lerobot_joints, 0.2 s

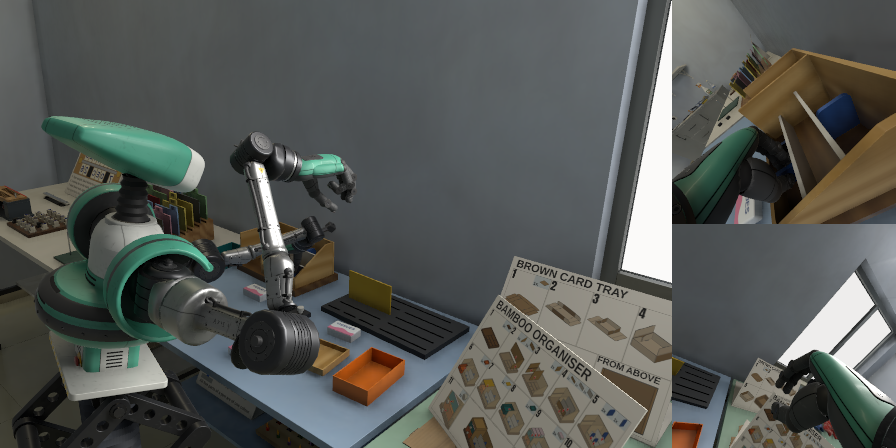R joints 89 74 -16 133 76 -98 46, 399 -268 1255, 50 0 -87, 87 1 50, 18, tips 15 30 124, 24 63 125, 7 63 125, -10 41 66, -21 39 59. L joints 60 9 -14 54 -27 -113 98, 608 362 812, -1 11 -99, 27 -96 -11, 1, tips 15 -38 124, 24 -53 126, 7 -54 126, -10 -43 56, -22 -42 51. Torso joints 205. Base. Camera -198 -1226 1605, 50 80 -33, 85 -52 1
{"right_j1.pos": 88.6, "right_j2.pos": 73.6, "right_j3.pos": -15.7, "right_j4.pos": 133.5, "right_j5.pos": 75.9, "right_j6.pos": -98.3, "right_j7.pos": 46.1, "right_grip.pos": 19, "right_thumb_x.pos": 15.0, "right_thumb_y.pos": 30.2, "right_thumb_z.pos": 124.3, "right_index_x.pos": 23.5, "right_index_y.pos": 63.5, "right_index_z.pos": 125.0, "right_middle_x.pos": 6.7, "right_middle_y.pos": 63.3, "right_middle_z.pos": 125.4, "right_ring_x.pos": -9.8, "right_ring_y.pos": 40.5, "right_ring_z.pos": 65.7, "right_little_x.pos": -21.4, "right_little_y.pos": 38.7, "right_little_z.pos": 59.3, "left_j1.pos": 59.6, "left_j2.pos": 9.2, "left_j3.pos": -13.7, "left_j4.pos": 54.2, "left_j5.pos": -27.3, "left_j6.pos": -112.6, "left_j7.pos": 97.9, "left_grip.pos": 1, "left_thumb_x.pos": 14.9, "left_thumb_y.pos": -37.5, "left_thumb_z.pos": 124.2, "left_index_x.pos": 23.9, "left_index_y.pos": -53.4, "left_index_z.pos": 125.8, "left_middle_x.pos": 6.5, "left_middle_y.pos": -54.3, "left_middle_z.pos": 125.8, "left_ring_x.pos": -10.4, "left_ring_y.pos": -42.6, "left_ring_z.pos": 55.8, "left_little_x.pos": -21.9, "left_little_y.pos": -41.6, "left_little_z.pos": 50.6, "t1.pos": 205.0, "forward.pos": 0.0, "left.pos": 0.0, "turn_left.pos": 0.0}

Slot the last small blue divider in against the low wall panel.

{"right_j1.pos": 88.7, "right_j2.pos": 73.4, "right_j3.pos": -15.8, "right_j4.pos": 133.5, "right_j5.pos": 75.9, "right_j6.pos": -98.4, "right_j7.pos": 46.1, "right_grip.pos": 19, "right_thumb_x.pos": 15.3, "right_thumb_y.pos": 30.9, "right_thumb_z.pos": 124.4, "right_index_x.pos": 23.6, "right_index_y.pos": 63.5, "right_index_z.pos": 125.0, "right_middle_x.pos": 6.7, "right_middle_y.pos": 62.7, "right_middle_z.pos": 125.4, "right_ring_x.pos": -9.8, "right_ring_y.pos": 40.6, "right_ring_z.pos": 65.5, "right_little_x.pos": -21.2, "right_little_y.pos": 38.6, "right_little_z.pos": 59.3, "left_j1.pos": 60.1, "left_j2.pos": 8.9, "left_j3.pos": -13.7, "left_j4.pos": 52.7, "left_j5.pos": -27.3, "left_j6.pos": -112.2, "left_j7.pos": 98.0, "left_grip.pos": 0, "left_thumb_x.pos": 16.7, "left_thumb_y.pos": -50.5, "left_thumb_z.pos": 119.9, "left_index_x.pos": 21.3, "left_index_y.pos": -44.8, "left_index_z.pos": 122.4, "left_middle_x.pos": 6.0, "left_middle_y.pos": -48.7, "left_middle_z.pos": 123.1, "left_ring_x.pos": -10.6, "left_ring_y.pos": -42.9, "left_ring_z.pos": 55.5, "left_little_x.pos": -21.2, "left_little_y.pos": -40.7, "left_little_z.pos": 51.4, "t1.pos": 204.9, "forward.pos": -0.1, "left.pos": 0.0, "turn_left.pos": 0.0}
